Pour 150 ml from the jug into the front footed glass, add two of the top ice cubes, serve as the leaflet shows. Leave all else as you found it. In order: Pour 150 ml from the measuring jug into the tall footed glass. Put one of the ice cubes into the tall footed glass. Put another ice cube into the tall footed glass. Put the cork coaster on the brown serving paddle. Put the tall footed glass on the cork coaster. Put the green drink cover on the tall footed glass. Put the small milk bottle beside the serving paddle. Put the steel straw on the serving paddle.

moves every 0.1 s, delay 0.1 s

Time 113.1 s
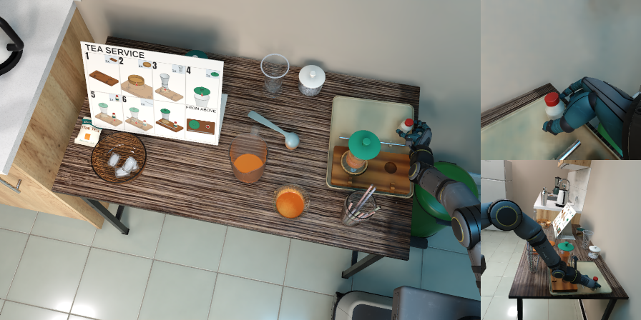C569 R633828406460556573588500548035t513507605i513573605m506537562e629745306

Rt500502500i500498500
Rt500505500i500495500
hold
Ri500495500
Rt500503500i500495500
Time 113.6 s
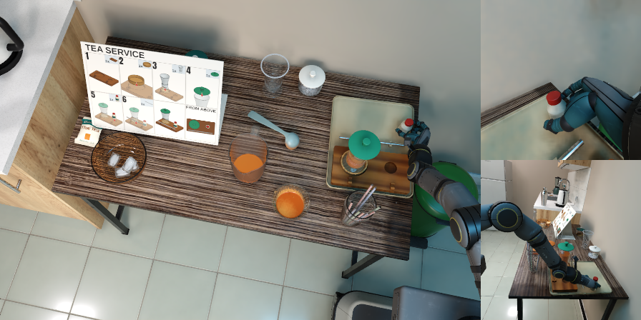C569 R632828406460556573588500548029t513510605i513568605m506537562e629746306

Rt500503500i500495500
Rt500504500i500495500
Rt500504500i500495500
Rt500504500i500495500
Rt500505500i500494500
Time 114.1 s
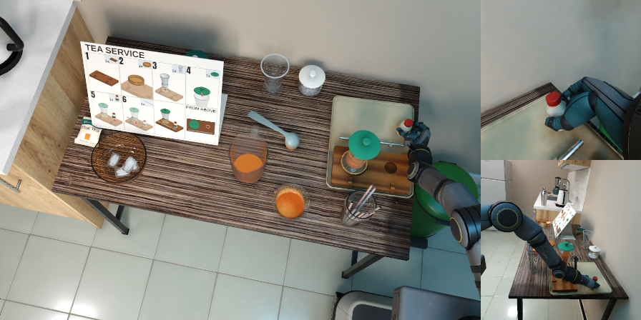C569 R632828406460556573588500548021t513515605i513561606m506537562e629746306

Rt500503499i500497499
Rt501509498i501491498m500500499
Rt501515497i502485496m500500497
Rt501517496i502484495
Rt501517496i502483495m500500497
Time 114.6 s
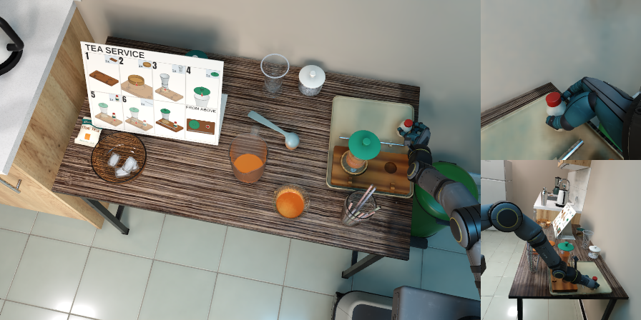C569 R632828406460556573588500548018t513517604i513559605m506537560e629746306

Rm500500497
Ri502484496
Rm500500497
hold
hold
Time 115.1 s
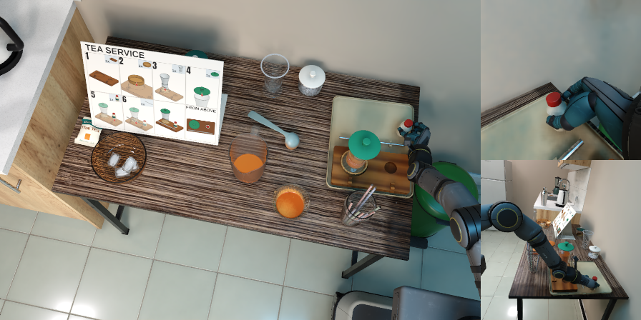C569 R632828406460556573588500548018t513517604i513559605m506537556e629746306

R501490499m500500498
R500481497500498500500
R497470489500494499500
R492466479500489499500m500501498
R486467467500483499500
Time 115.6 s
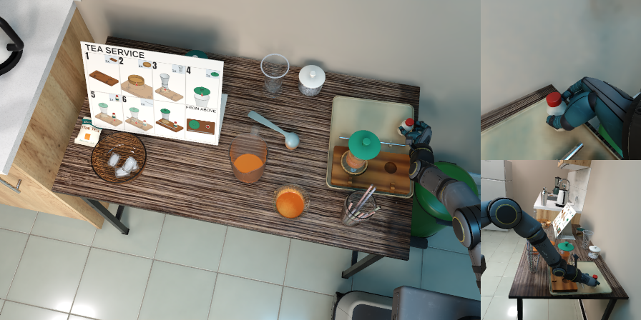C569 R632823405459556572587500550018t513517604i513559605m506537554e630738305

R480472456500478500500
R476482447500475500500
R475492443500474501500
R476504444500475500500
R479512449500477501500
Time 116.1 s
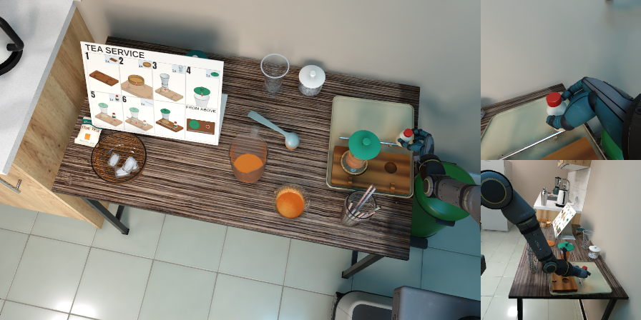C569 R624815388442556558570499571018t513517604i513559605m506538552e638724299

R483516459500481501500e509501501
R488516469500485501500
R493512481500490500500
hold
hold
